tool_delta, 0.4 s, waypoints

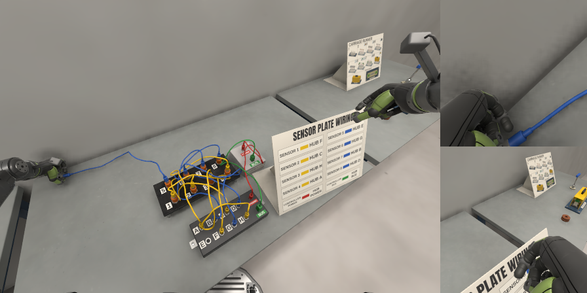R 358 277 365, -36 89 29, 64 1 77, 13, tips 18 27 106, 18 67 108, 6 43 75, -10 40 66, -21 39 59. L -650 611 378, -1 100 -1, 37 -1 -93, 14, tips 17 -27 107, 18 -67 107, 6 -44 74, -10 -40 66, -21 -39 60. Base. Head 0 48. Camera 618, 0 74 67, 100 0 0

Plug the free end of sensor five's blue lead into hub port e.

R500500500500500500501t500500500i500500500m500500500r500500500l499500499 L501500515500500500500t500499500i500500500m500500500r500500500l500500500 B500500500 E500500
